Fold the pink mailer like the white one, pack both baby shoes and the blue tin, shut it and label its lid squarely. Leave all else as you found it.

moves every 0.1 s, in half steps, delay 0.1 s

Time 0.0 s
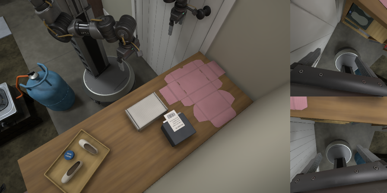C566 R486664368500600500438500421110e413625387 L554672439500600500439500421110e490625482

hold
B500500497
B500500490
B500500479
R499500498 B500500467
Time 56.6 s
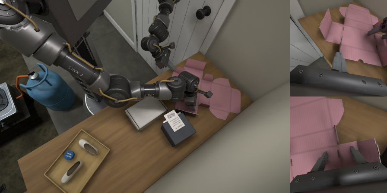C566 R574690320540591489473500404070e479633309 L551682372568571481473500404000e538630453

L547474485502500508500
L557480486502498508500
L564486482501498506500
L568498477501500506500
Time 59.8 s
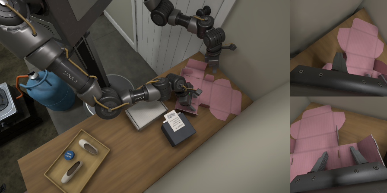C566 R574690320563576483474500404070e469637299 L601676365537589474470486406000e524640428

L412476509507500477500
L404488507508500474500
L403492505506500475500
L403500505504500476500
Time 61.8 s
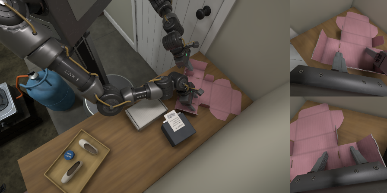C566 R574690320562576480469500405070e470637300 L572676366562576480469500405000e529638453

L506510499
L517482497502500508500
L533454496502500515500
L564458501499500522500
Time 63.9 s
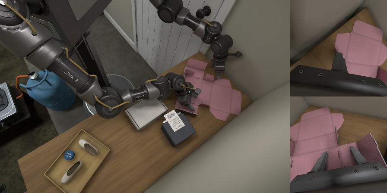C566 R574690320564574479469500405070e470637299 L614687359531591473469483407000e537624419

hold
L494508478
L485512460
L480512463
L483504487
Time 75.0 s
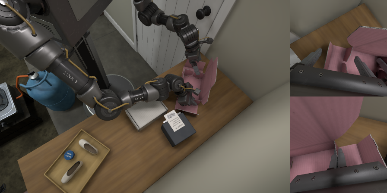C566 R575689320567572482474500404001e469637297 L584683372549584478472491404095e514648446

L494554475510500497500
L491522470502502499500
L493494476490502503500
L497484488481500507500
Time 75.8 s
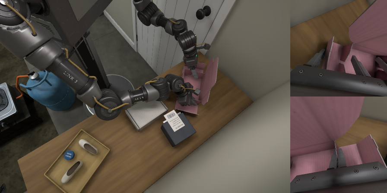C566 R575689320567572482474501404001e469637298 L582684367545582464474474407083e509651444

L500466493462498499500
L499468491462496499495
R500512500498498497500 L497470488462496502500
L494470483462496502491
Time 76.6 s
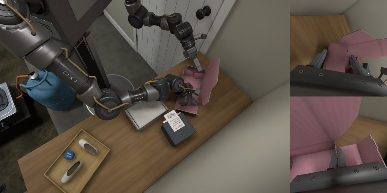C566 R575689319567572482473500404001e469636297 L581672364551554433479432430074e495656444

L494508478474494504500
hold
L502502496
hold
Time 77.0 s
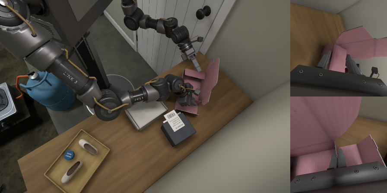C566 R575689319567572482474500404001e468637297 L580673361552547428482424437048e491657443

hold
hold
L502504492513504499500
L502506487529506499500
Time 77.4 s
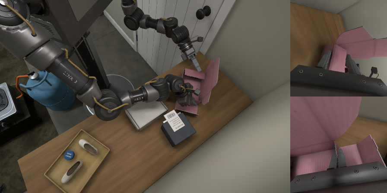C566 R575689319567572482474500403001e468637297 L580673361551548429481426436048e491657443

L503508486538508498500
L505512490540506497500
L506514491542506496500
L508516493543504497497
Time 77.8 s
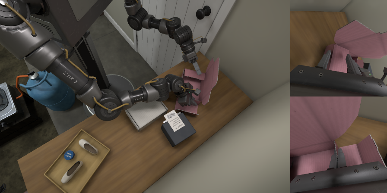C566 R575689319567572482474500403001e468637297 L581675359550565442477446419048e498655440

L510518497542504496500
L511522498539502495500
L511528498541502494492
L509532499541502494488
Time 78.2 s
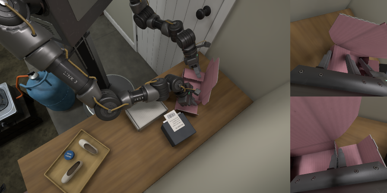C566 R575689319567572482474500403001e468637297 L583678358551577461474471408039e509651440

L507536500539502495500
L505538501535500495495
L504538502528500497500
L502538503521500499500
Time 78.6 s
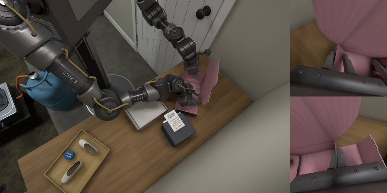C566 R575689319567572482474500403001e469636297 L583685359554582480473495404029e519645439

L504526507
L503512510504500502488
L501504513
L498504515
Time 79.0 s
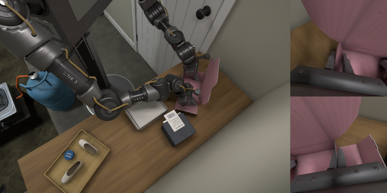C566 R575689320567572483475500403001e469636297 L584688360553583484473499404020e520645438

L498504513
hold
L502504508502500499491
L502504508502500499491
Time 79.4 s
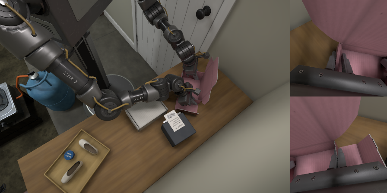C566 R575689320567572483475501403001e469637297 L583688361553583483473498404013e519645440

L502504503503500501493
hold
L501504497500500500500
L502502496497502490500
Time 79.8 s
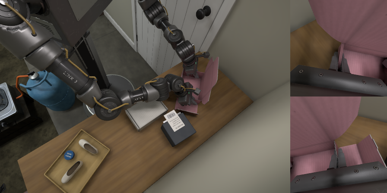C566 R575689320567572483475500403001e469637297 L584688362554583485474500404006e520645440

L504500495494502478500
L504500495492502472500
L502500496491502473500
L500508496493504481500e530478519
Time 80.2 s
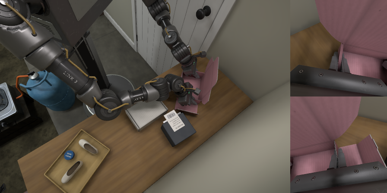C566 R575689320567572483475500403001e468637297 L585687362566573482474500403007e527640446

L498518497e514490508
L498526497e501500502
L498532497
L499532498
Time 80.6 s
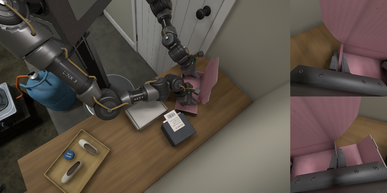C566 R575689320567572483475500403001e469636298 L585688362569570481474499404007e529639446

hold
L501530497
hold
hold
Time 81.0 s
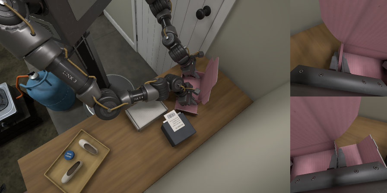C566 R575689320567572483475500403001e469637298 L585688362568571481474499404007e528639446

R501504497499502498540 L501514497
R498490497499502498540 L499502498
R496464498499500498540 L499498498
R495436499500500496540e494492478
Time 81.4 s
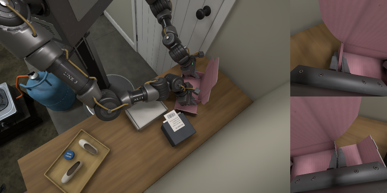C566 R574687320567572482474500403016e468637296 L585688362567571481473500404006e528640447

R489424502501500497540e494492483 L500498500
R489430502504500502540e495500496 L501500506498500497500
R489446502512498512540 L505502520
R488460500518498517540 L508502537499498498500
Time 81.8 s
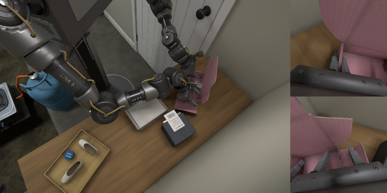C566 R572673320566574485475503403074e466637296 L585688363568570480473499404006e529639448

R485470498525498522532 L509502550499498498500
R482478497525498522500 L509502553499498498500
R485490498518498517500 L506506536499498498500
L504510514
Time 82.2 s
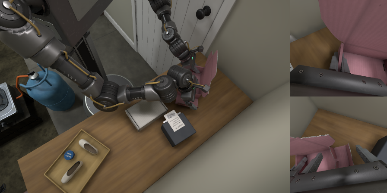C566 R569669320555583498475514404106e468641311 L586688372569570481475499403006e528639456

L501512502
hold
hold
hold
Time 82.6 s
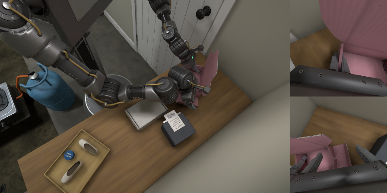C566 R569669319554584498475514404106e469641311 L586688372568571482475499403006e527640456

R501500502
R501518506
R504552514
R503576517497498499495
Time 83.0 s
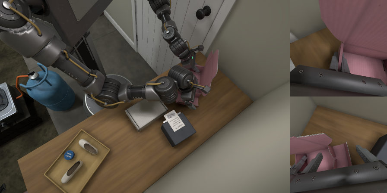C566 R569673321554584498475514404106e468641310 L586688372568571482475499403006e527640456

R502576515493498500500
R503568512489500502487
R503564512488500503500
R504552519490500503491
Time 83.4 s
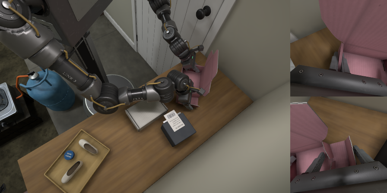C566 R569687323553584493475508403091e467641305 L586688372568571482475499403006e527640456

R507528526
R508502528504500500500
R504488519514500496500
R502478508524500493500
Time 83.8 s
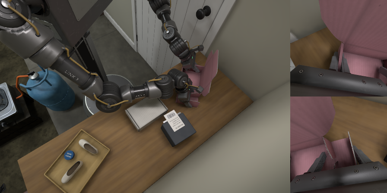C566 R570689327553584494475509404083e468640307 L586688372568571482475499403006e527640456

R502472503528498492500
R501470506532498490500e483512506
R501468506533500485500e478514506
R501466506534502482500e474518507
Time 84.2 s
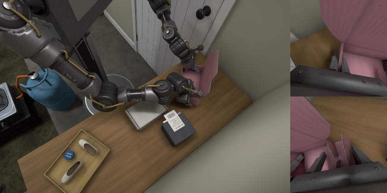C566 R570683327559580510477529407083e464643308 L586688372568571482475499403006e527640456

R501468506534504482500e473520509
R503468510534504482495
R504470514535504481500
R504474519535506481492
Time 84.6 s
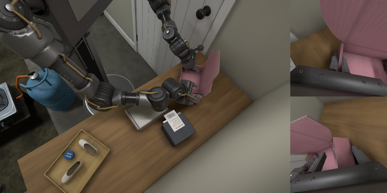C566 R570677329568569525479551417078e460647310 L586688372568571482475499403006e527640456

R505476520534508479500
R505480520534510479500
R506484517534510479500
R504492514527508483500
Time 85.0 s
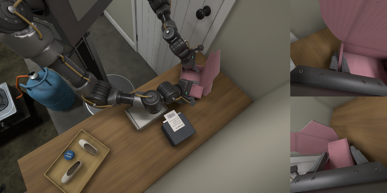C566 R571673333578552535483572432074e455650315 L586688372568571482475499403006e527640456

R502496508515504491500
R502500503505502497500
hold
R502502499500500500474
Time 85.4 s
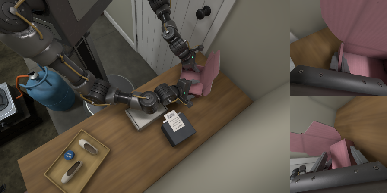C566 R571672334581546536484577438074e453651317 L586688372568571482475499403006e527640456

hold
hold
hold
hold
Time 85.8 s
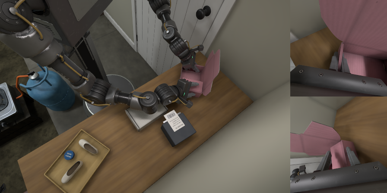C566 R571672333581546536485577438048e453651317 L586688372568571482475499403006e527640456

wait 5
R503502501
hold
hold
hold
R506504506485498507500
R511508510473494514500
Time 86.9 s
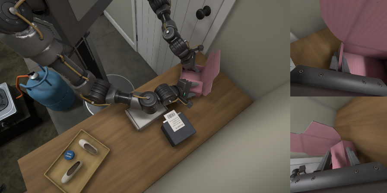C566 R572673334580548535484575435048e454651317 L586688372568571482475499403006e527640456

R512508509464492517500
R511512507462494518500
R510514505462494518500
R509516504465494519497
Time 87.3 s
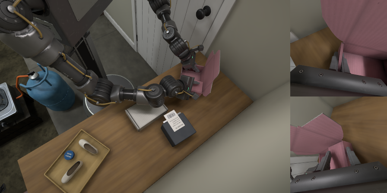C566 R574675335572565524479554418048e460648316 L586688373568571483476499403006e527640456

R512520500464496517500
R511522495463498516491
R510528497463498516500
R508534498463498516494
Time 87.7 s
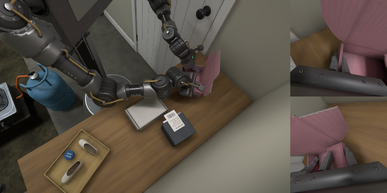C566 R575678335564576507477529407039e466643313 L586688373568571483476499403006e527640456

R505538497463498516500
R504538500466498514495
R503540498475500513500
R503542501485500509497
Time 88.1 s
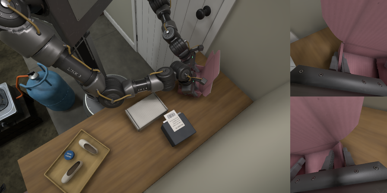C566 R576685334557582489476504403029e473638312 L586688373568571482476499403006e527640456

R501530495494500506500
R498514492499500503490
R494506490501500502500
R490504492
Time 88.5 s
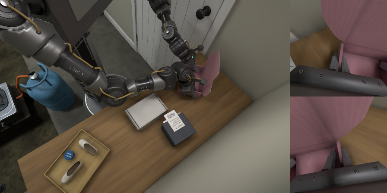C566 R576688333555582486475500403020e474638312 L586688372568571482475499403006e527640456

hold
R494504494500500500497
R497504495
R497504495499500503490 L503508501
